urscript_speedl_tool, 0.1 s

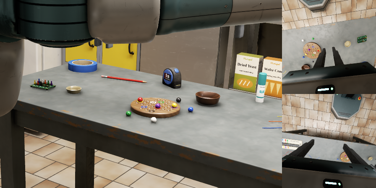R 151 158 996, 0 100 0, -86 0 52, 128. L -96 274 1356, 2 100 4, -86 0 51, 29. Camera 467, 1 30 95, 100 -5 0

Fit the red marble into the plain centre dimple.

speedl(in_tool([0.001, 0.000, 0.000, 0.00, 0.00, 0.00]), a=5) # right
rq_move(0) # right
speedl(in_tool([-0.117, -0.148, 0.140, 0.00, -0.18, -0.01]), a=5) # left
rq_move(198) # left
